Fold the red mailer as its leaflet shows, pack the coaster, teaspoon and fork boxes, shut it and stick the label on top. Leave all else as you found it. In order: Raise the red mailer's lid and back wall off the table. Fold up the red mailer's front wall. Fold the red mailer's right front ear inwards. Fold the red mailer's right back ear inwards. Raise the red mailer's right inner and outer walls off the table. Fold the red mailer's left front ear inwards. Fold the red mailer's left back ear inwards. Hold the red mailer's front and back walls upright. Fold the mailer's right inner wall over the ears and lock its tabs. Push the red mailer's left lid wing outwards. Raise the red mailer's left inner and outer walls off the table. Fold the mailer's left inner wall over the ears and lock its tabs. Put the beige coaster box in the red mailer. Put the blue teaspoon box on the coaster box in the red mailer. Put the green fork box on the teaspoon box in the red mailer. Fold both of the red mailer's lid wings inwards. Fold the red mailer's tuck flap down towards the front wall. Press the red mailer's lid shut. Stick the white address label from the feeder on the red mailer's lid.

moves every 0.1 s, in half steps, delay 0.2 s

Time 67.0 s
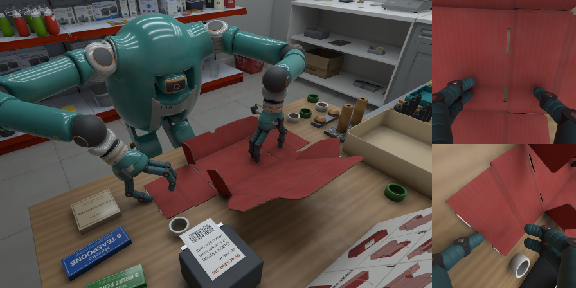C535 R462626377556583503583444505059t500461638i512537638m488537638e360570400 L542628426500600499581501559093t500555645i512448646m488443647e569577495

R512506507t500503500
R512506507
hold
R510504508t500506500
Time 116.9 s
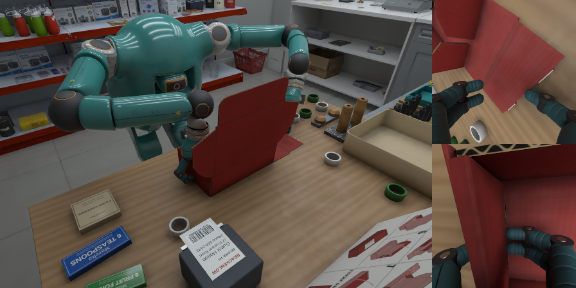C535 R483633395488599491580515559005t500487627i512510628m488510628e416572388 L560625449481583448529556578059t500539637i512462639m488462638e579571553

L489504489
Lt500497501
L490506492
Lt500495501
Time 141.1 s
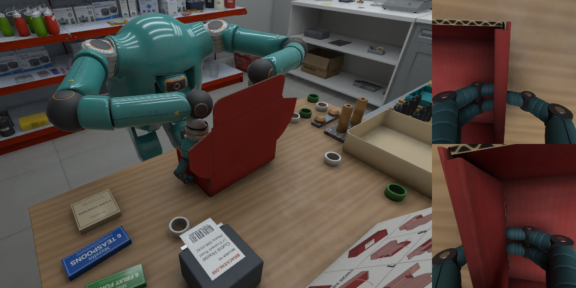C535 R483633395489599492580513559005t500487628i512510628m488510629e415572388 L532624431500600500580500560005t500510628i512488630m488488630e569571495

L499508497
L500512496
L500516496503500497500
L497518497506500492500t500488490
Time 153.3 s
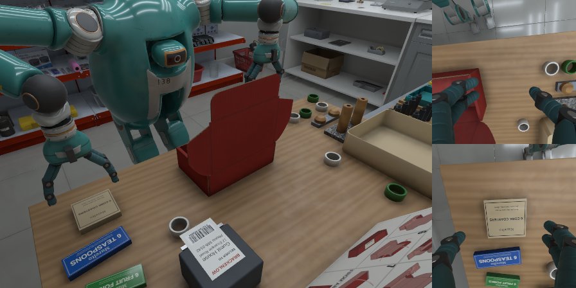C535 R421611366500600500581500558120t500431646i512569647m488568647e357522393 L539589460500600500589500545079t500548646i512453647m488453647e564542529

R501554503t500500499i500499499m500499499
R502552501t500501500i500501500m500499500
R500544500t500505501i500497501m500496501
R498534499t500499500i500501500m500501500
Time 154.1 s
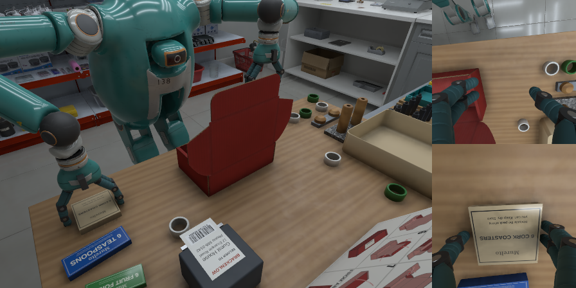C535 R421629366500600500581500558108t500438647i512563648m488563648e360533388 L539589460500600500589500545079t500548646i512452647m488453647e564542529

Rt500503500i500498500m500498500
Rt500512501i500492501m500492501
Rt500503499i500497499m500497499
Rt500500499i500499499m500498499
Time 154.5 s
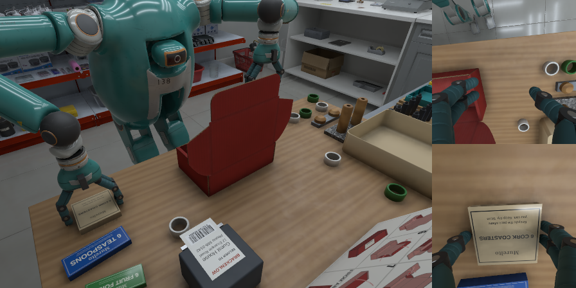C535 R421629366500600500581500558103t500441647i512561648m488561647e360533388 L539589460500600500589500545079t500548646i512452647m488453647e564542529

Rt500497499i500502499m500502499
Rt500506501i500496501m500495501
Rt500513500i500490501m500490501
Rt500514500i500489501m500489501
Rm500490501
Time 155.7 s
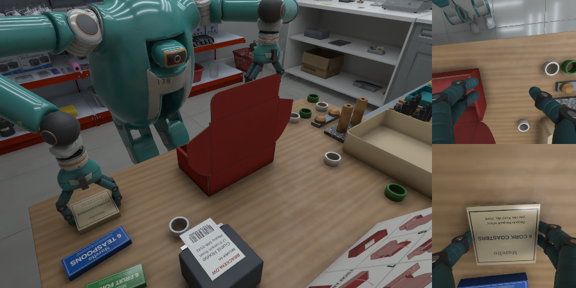C535 R421629366500600500581500558092t500446646i512556647m488556647e360533388 L539589460500600500589500545079t500548646i512453647m488453647e564542529

R495406507
R497386512
R508392516
R540420529
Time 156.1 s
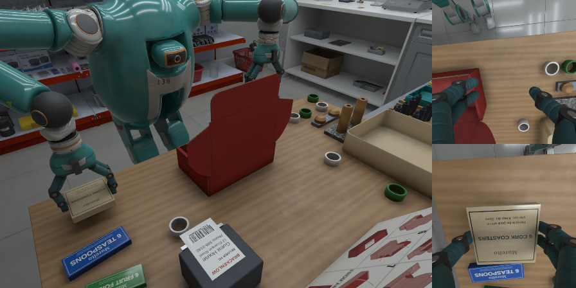C535 R420615367500600500582500558092t500446646i512556647m488556647e358526391 L539589459500600500589500545079t500548646i512452647m488453647e564542529

R572450545
R593478554e550548453
R601490555
R603496556500498500500
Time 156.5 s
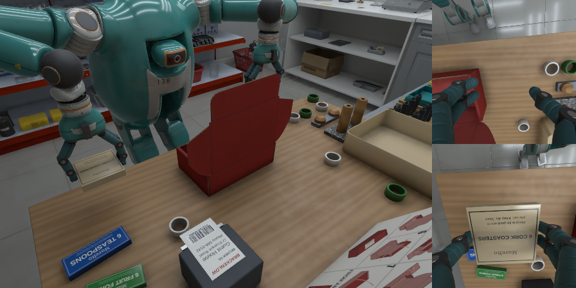C535 R431600375500600500581500558092t500446646i512556647m488556647e358522392 L539589460500600500589500545079t500548646i512452647m488453647e564542529

R602498557
R602498557
R603496556
R601496555 L502500501
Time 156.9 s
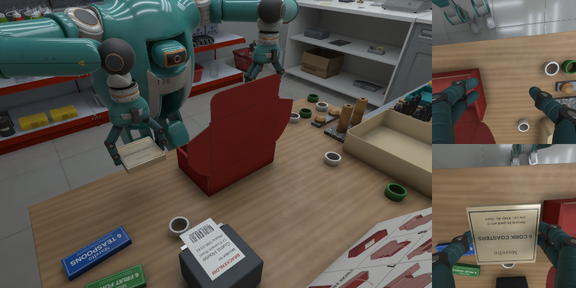C535 R453599387500600500581500559092t500446646i512556647m488556647e376536381 L539589460501600500589499545079t500548646i512452647m488453647e564542529

R600496557e619526491
R602496557501498498500e619518500
R602496557e619516510
R601496555
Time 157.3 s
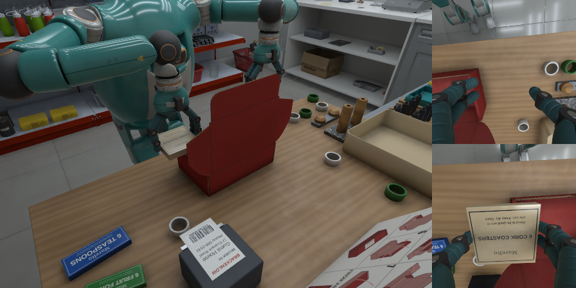C535 R475598400500600500581500559092t500446646i512556647m488556647e401545376 L540589460501600500589499545079t500548646i512452647m488453647e564542529

R599496554
R586498549
R568496539
R538498522
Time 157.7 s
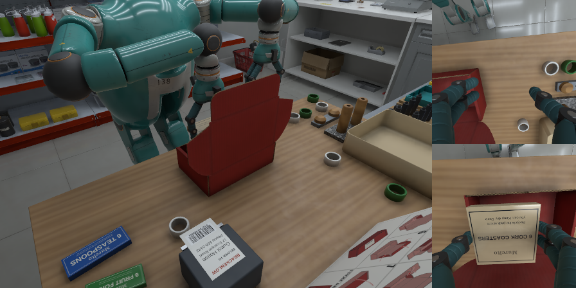C535 R497598412500600500580500559092t500446646i512556647m488556647e427548380 L540589460500600500589500545079t500548646i512452647m488453647e564542529

hold
hold
hold
R505540493
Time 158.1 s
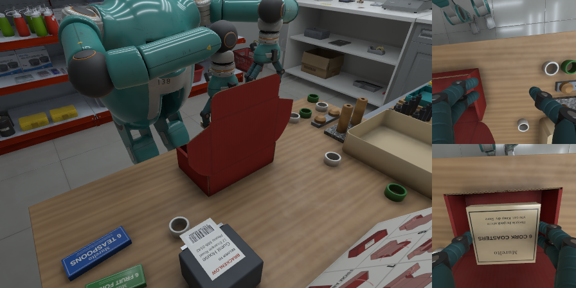C535 R504598416500600500580500559092t500446646i512556647m488556647e437548384 L540589460500600500589500545079t500548646i512452647m488453647e564542529

R509582489
R509602489
R509594489
R505580493i500491501m500491500
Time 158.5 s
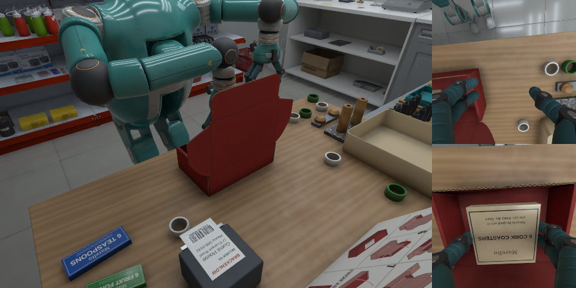C535 R505609414500600500580500559092t500446646i512556647m488556647e436553384 L540589460500600500589500545079t500548646i512452647m488453647e564542529

R502562496e500524506
R501544498
R500530500
R499516502
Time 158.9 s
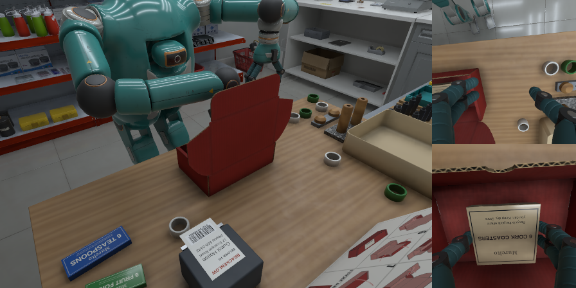C535 R506625413500600500581500559092t500446646i512556647m488556647e436561386 L540589460501600500589500545079t500548646i512452647m488453647e564542529

R500506500
hold
hold
Rt500509501i500493501m500493501
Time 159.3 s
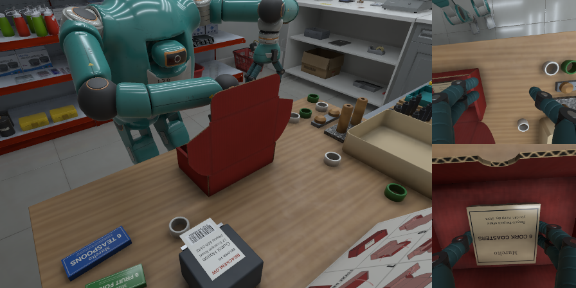C535 R506628413500600500581500559092t500446646i512556647m488556647e436563386 L540589460500600500589500545079t500548646i512452647m488453647e564542529

Rt500503500i500498500m500498500
Rt500499500i500501500m500501500
Rt500498500i500502500m500502500
Rt500497500i500503500m500503500
Rt500496500i500504500m500504500
Rt500492500i500506500m500506500
Ri500504500m500504500
hold
Rm500501500
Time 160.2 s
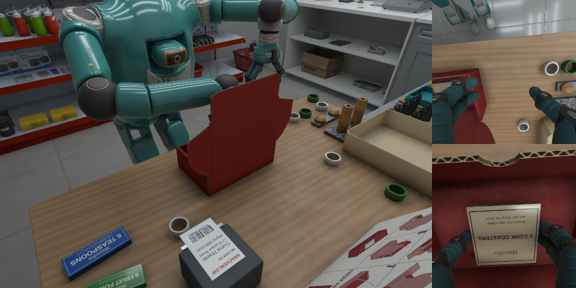C535 R506628413500600500581500559104t500440646i512561647m488561647e436563386 L540589460500600500589500545079t500548646i512452647m488453647e564542529

hold
hold
hold
R499450502
R498400504
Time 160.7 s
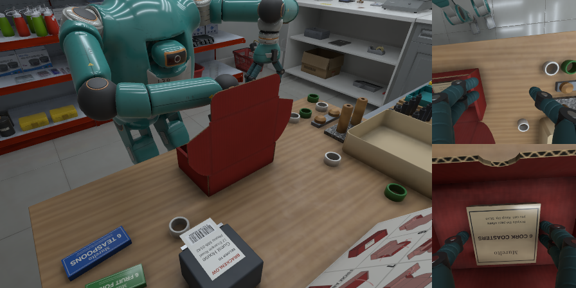C535 R506628413500600500581500559111t500435646i512563647m488564647e436563386 L540589460500600500589500545079t500548646i512452647m488453647e564542529

R498380506
R491390501499498502500t500501500
R477410482499486502500t500505500i500498500m500497500
R457440456499472502500t500503500
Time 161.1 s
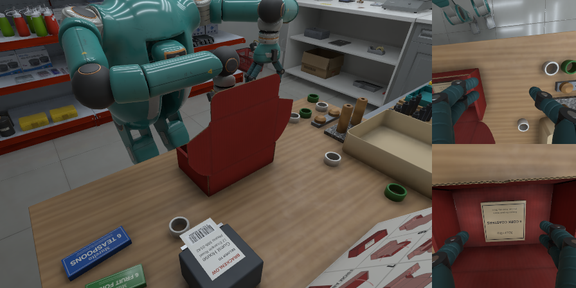C535 R505608413501600500580499560111t500435646i512563647m488564647e436555384 L540589460500600500589500545079t500548646i512452647m488453647e564542529

R438476435501460503500t500504501i500497501m500497501
R424500421502452501500t500510501i500492501m500492501
R420512415500448500500t500500499i500500499m500499500e400488476
R420512415499448502500t500504500i500496500m500495500e403484484
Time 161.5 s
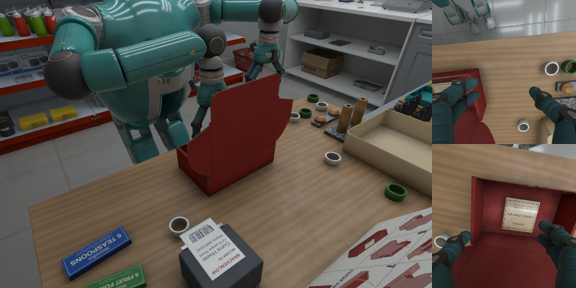C535 R495598403500600500564500577104t500440646i512561647m488561647e427547380 L540589460500600500589500545079t500548646i512452647m488453647e564542529

R420512415499448502500t500497499i500500499m500500499e407486490
R420514415500448500500t500501500i500497500m500498500e408486497
R420514415499448502500t500510500i500491500m500492500
R421510413497446501500t500504500i500496500m500496500
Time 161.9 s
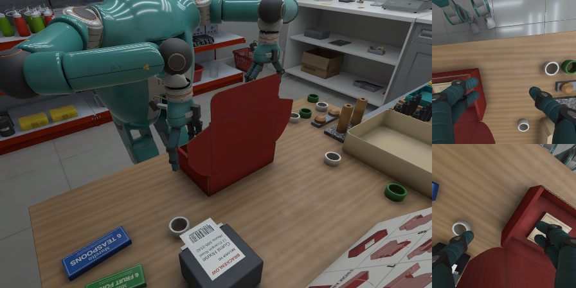C535 R477600384500600501530499595097t500443646i512557647m488556647e406545376 L540589460500600500589500545079t500548646i512452647m488453647e564542529

R420514415497446501500t500501500i500501500m500501500
R420512415500448500500t500503500i500497500m500497500
R420512415500448500500t500499499i500497499m500498499
R420512415497446501500t500500499i500499500m500499500
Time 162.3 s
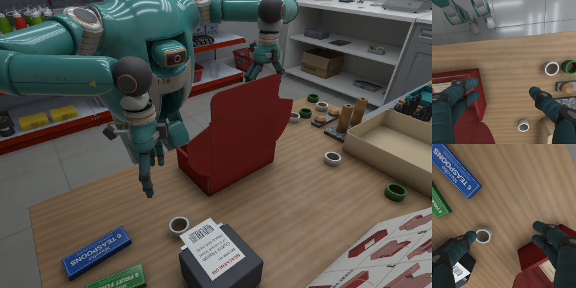C535 R460603365500600500491500600089t500447646i512553647m488553647e388542377 L540589460500600500589500545079t500548646i512452647m488453647e564542529

R420512415497446501500t500509500i500492500m500493500
R422512416500448500500t500504500i500496500m500496500
R431510426499456502500
R446508443497464501500t500503500i500497500m500497500
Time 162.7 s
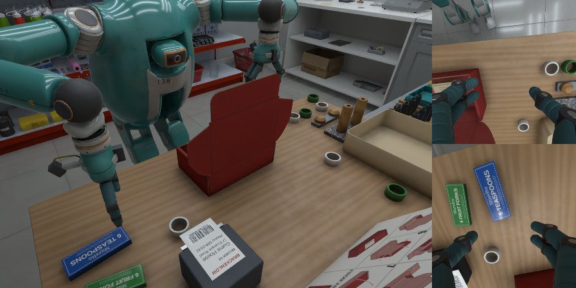C535 R443606347500600500453500588078t500452646i512547647m488548647e377539380 L540589460500600500589500545079t500548646i512452647m488453647e564542529

R470504468498478499500t500499500i500501500m500500499
Rt500501500i500497500m500497500
Rt500498500i500501500m500501500
R500500500499500502500
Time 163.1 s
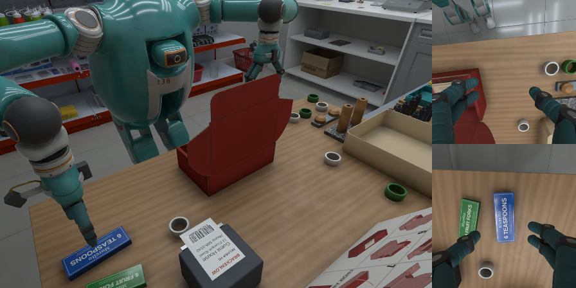C535 R433607337501600500435500576074t500454646i512545647m488545646e373539381 L540589460500600500589500545079t500548646i512452647m488453647e564542529

R500500500i500502500
hold
hold
hold
R501524503t500502500i500499500m500498500e503500499
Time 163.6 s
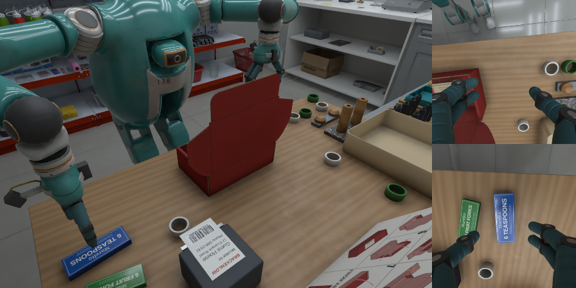C535 R433607337500600500435500576076t500452646i512546647m488546647e374539381 L540589460500600500589500545079t500548646i512452647m488453647e564542529

R501546503t500506500i500496500m500495500
R501554503t500501500i500499500m500499500
R499554502t500505500i500496500m500496500
R499554502t500501500i500498500m500499500
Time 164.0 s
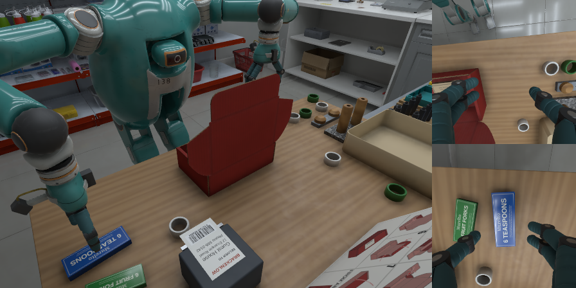C535 R433614337500600500435500576071t500456646i512544647m488543647e374540381 L540589460500600500589500545079t500548646i512452647m488453647e564542529

R500552500t500504500i500497500m500497500
R500546500t500500499i500499500m500499500
R500534500
R500518500t500499500
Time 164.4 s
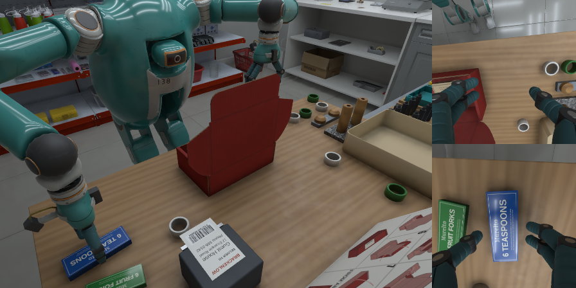C535 R433625337500600500435500576066t500458646i512542647m488541647e375545380 L540589460500600500589500545079t500548646i512452647m488453647e564542529

R500506500
R500500500
Rt500504500i500496500m500496500
Rt500505500i500495500m500495500
Rt500505500i500495500m500495500
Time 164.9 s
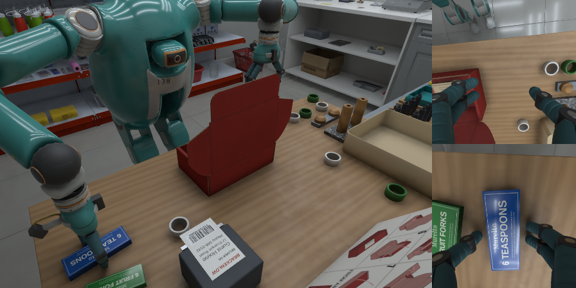C535 R433629338500600500435500576067t500457646i512542647m488541647e376547380 L540589460500600500589500545079t500548646i512452647m488453647e564542529

Rt500505500i500495500m500495500
Rt500505500i500495500m500495500
Rt500505500i500495500m500495500
Rt500505500i500495500m500495500
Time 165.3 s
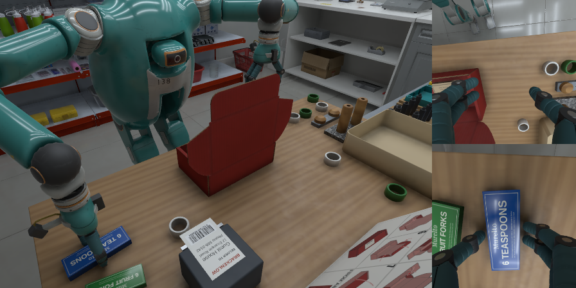C535 R433629338500600500435500576056t500463646i512537647m488536647e376547380 L540589460500600500589500545079t500548646i512452647m488453647e564542529

Rt500505500i500495500m500495500
Rt500499500i500494500m500499500
Rt500504499i500497499m500497499
Rt500509498i500494499m500493499
Rt500515496i500492498m500490498
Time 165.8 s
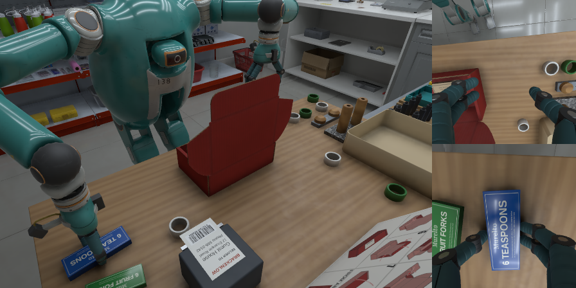C535 R433629338500600500435500576048t500466646i512531647m488531647e376547380 L540589460500600500589500545079t500548646i512452647m488453647e564542529

Ri500491498
Rt500515497i500489498m500489498
Rt500514497
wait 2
R498450504
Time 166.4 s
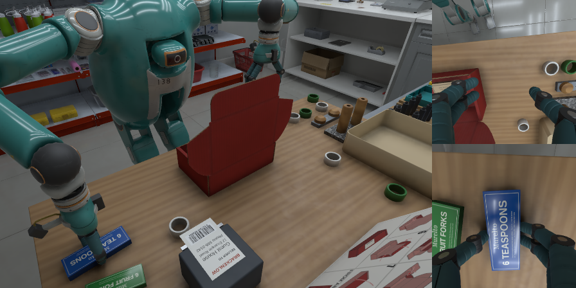C535 R433629338500600500435500576045t500469645i512531647m488531647e376547380 L540589460500600500589500545079t500548646i512452647m488453647e564542529

R494402508
R495380511
R505390519
R535414536
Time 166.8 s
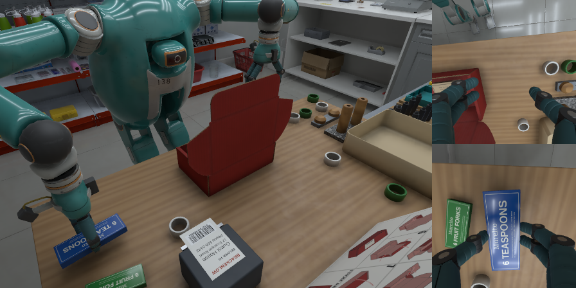C535 R432615339500600500435500576045t500469645i512531647m488531647e373542381 L540589460500600500589500545079t500548646i512452647m488453647e564542529

R564444555
R583468565500502500500e538502486
R589482572e551508482
R584488580502502501500e550512484
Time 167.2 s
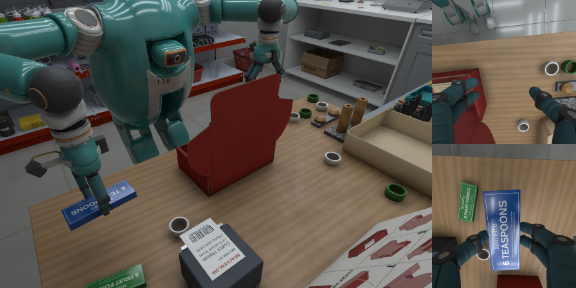C535 R442599348500600500435500576045t500469645i512531647m488531647e374536381 L540589460500600500589500545079t500548646i512452647m488453647e564542529

R574490589503502499500e547512487
R555494597501502498500e534508492
R541500606500502500500e528508494
R534500611502502501500e533508494
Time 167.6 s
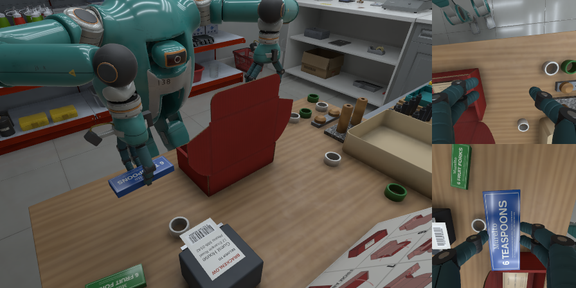C535 R459596366500600500437500577045t500469645i512531647m488531647e384538378 L540589460500600500589500545079t500548646i512452647m488453647e564542529

R538502611502504501500
R554502600
R572502588503502499500
R587502573503502499500
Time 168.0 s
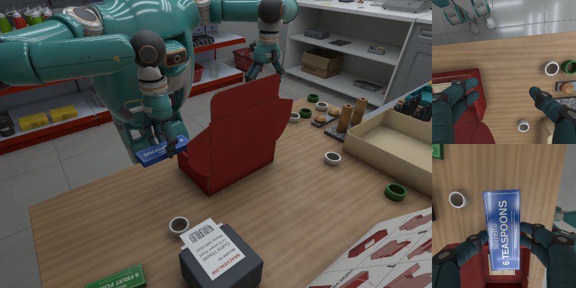C535 R467596389500600499438500579045t500469645i512531647m488531647e392540376 L540589460500600500589500545079t500548646i512452647m488453647e564542529

R595502563
R598502560500502500500
R597502560
R584502552e592502529
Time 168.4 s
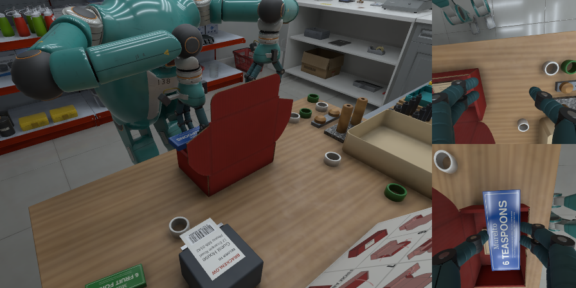C535 R487597405500600500439500580045t500469645i512531647m488531647e414546377 L540589460500600500589499545079t500548646i512452647m488453647e564542529

R567502541501502498500e571498527
R538500522
hold
hold
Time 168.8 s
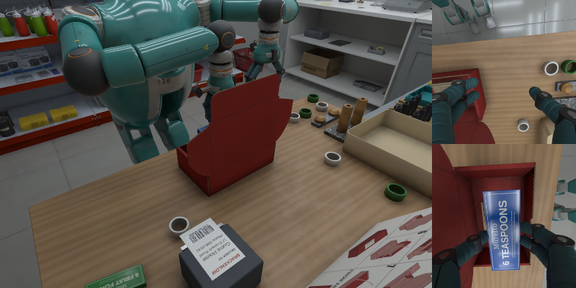C535 R503597415500600500440499580045t500469645i512531647m488531647e435547383 L540589460500600500589500545079t500548646i512452647m488453647e564542529

hold
R504532495
R509564489
R507578488
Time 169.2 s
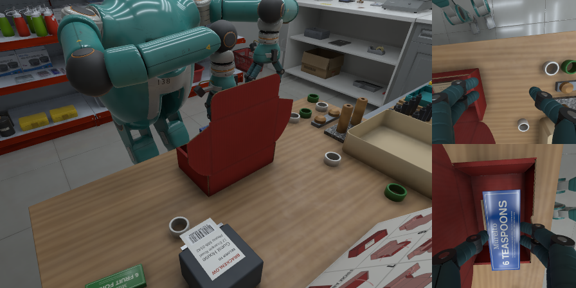C535 R504598415500600500440500580045t500469645i512531647m488531647e437547384 L540589460500600500589500545079t500548646i512452647m488453647e564542529

R507574488
R505568493
R503558497
R500544500
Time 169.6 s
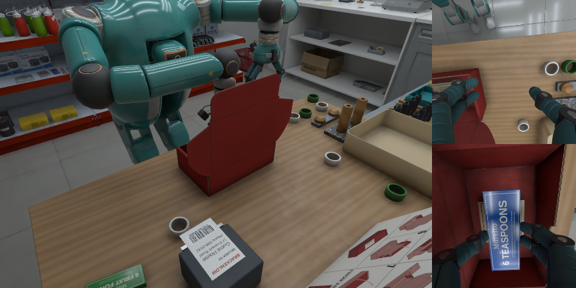C535 R506615413500600501441499580045t500469645i512531647m488531647e436555385 L540589460500600500589500545079t500548646i512452647m488453647e564542529

R500530500
R500516500
hold
R500502500
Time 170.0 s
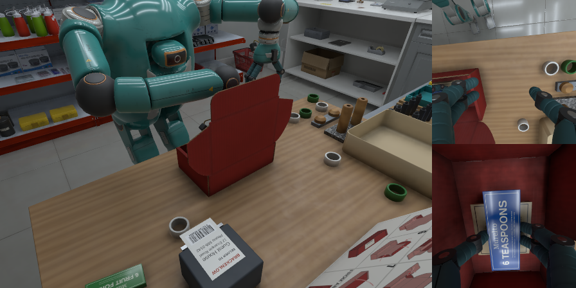C535 R506623413500600501441499580045t500469645i512531647m488531647e436560386 L540589460500600500589500545079t500548646i512452647m488453647e564542529

hold
Rt500510498i500492498m500492498
Rt500503499i500497499m500497499
Rt500499500i500501500m500501500
Rt500498500i500502500m500502500
Rt500497500i500503500m500503500
Rt500496500i500504500m500504500
Rt500494500i500506500m500506500
Rt500496500
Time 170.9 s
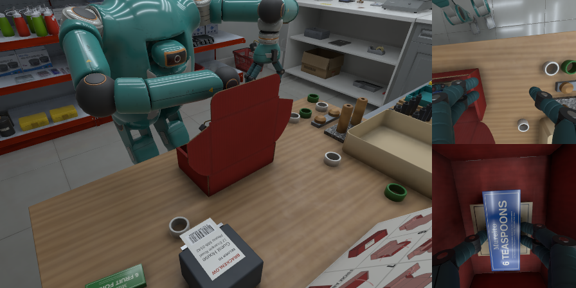C535 R506624413500600500441500580050t500466645i512533647m488533647e436561386 L540589460500600500589500545079t500548646i512452647m488453647e564542529

Ri500503500m500503500
hold
hold
hold
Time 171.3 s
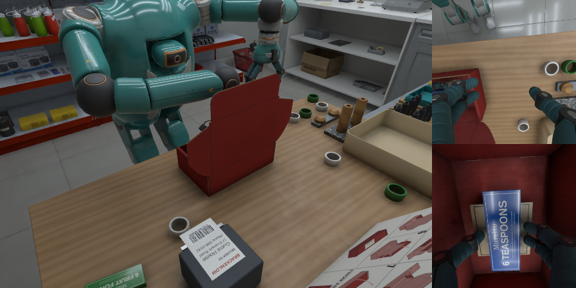C535 R506624413500600500441500580060t500461645i512538647m488538647e436561386 L540589460500600500589500545079t500548646i512452647m488453647e564542529

R499446502
R497392503
R491374501
R478390495t500499500i500501500m500501500e488436486
R443430474499504502500
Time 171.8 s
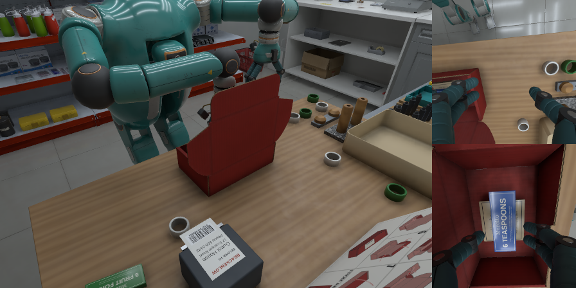C535 R505609413501600500441500580060t500461645i512538647m488538647e436555384 L540589460500600500589500545079t500548646i512452647m488453647e564542529

R407472453499506502500t500498500i500502500m500502500
R386498440502506501500i500501500
R387500438502508501500i500501500
R398502432499508502500i500501500
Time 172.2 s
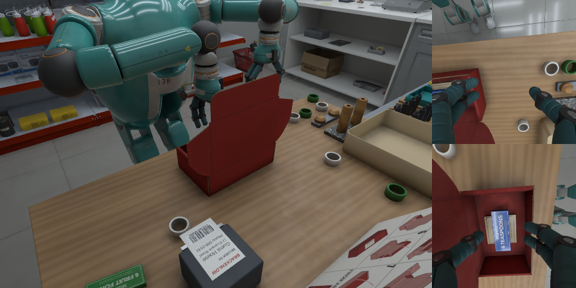C535 R491596406500600500443500582062t500460645i512539647m488539647e425546379 L540589460500600500589500545079t500548646i512452647m488453647e564542529

R414500419499510502500
R451500399502512501500
R484500381500512500500
R492504373499512502500
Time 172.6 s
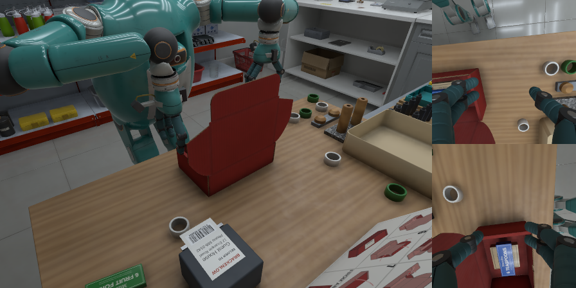C535 R470596390500600500449500586064t500459645i512540647m488540647e399542376 L540589460500600500589500545079t500548646i512452647m488453647e564542529

R485510375499510502500t500499500i500501500m500501500
R470518379498508499500e487496501
R458522383t500498500i500502500m500502500
R452524385498502499500i500501500
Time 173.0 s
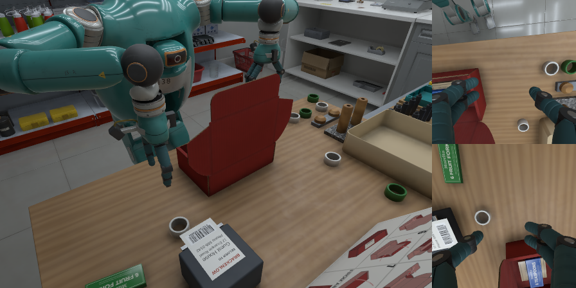C535 R467598363500600501456499590064t500459645i512540647m488540647e394542376 L540589460500600500589500545079t500548646i512452647m488453647e564542529

R452526385497504501500i500501500
R452526385i500501500
R453526388497502501500t500499500m500501500
R460522403i500501500
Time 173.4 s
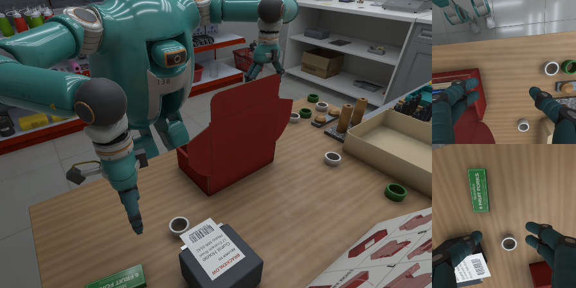C535 R457603338500600501459499591067t500457645i512541647m488542647e392543376 L540589460500600500589500545079t500548646i512452647m488453647e564542529

R472516428498502499500
R486508460
R497502486
hold
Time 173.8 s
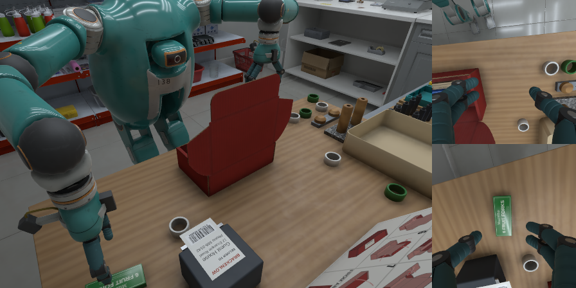C535 R449607319500600501460499592068t500457645i512542647m488542647e400546376 L540589460500600500589500545079t500548646i512452647m488453647e564542529

hold
R502524501t500501500i500499500m500499500
R502546501t500505500i500497500m500497500
R502556501t500503500
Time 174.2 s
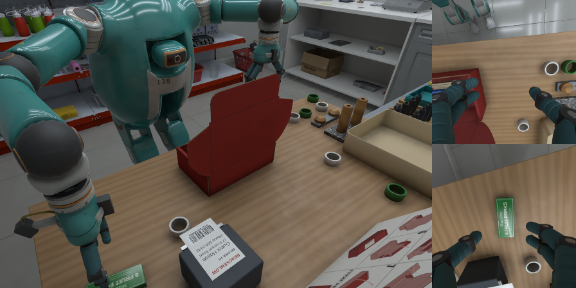C535 R449608318500600500460500592068t500457645i512542647m488542647e401546376 L540589460500600500589500545079t500548646i512452647m488453647e564542529

R500554500t500504500i500497500m500497500
R500554500t500501500m500498500
R500552500t500504500i500497500m500497500
R503544499t500501500i500499500m500499500e514514502
